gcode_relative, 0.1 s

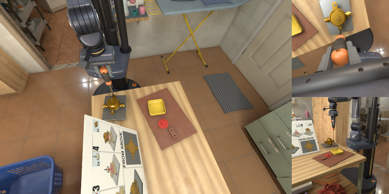R 404 167 1087, -2 0 -100, 17 -99 0, 31. Base. Camera 774 362 1507, -53 -3 -84, -7 100 0

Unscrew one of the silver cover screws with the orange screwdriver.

G91 G1 X-0.1 Y-0.1 Z0.6 A0.0 B0.0 C-10.2 S21.5
